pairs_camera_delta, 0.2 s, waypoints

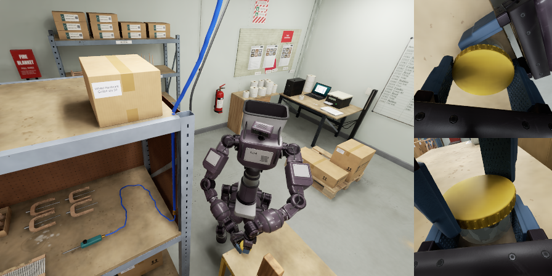R 246 718 1359, 47 52 -72, -88 21 -43, 66. L 252 688 1336, -7 84 54, 22 -51 83, 74. Camera 2113, 6 -84 -54

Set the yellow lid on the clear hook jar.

R: position x=+0 y=+0 z=-1 rotation rx=+0.3 ry=-0.2 rz=-0.2 grip=-16 | L: position x=-1 y=+3 z=+3 rotation rx=+0.0 ry=+0.5 rz=+0.4 grip=+12
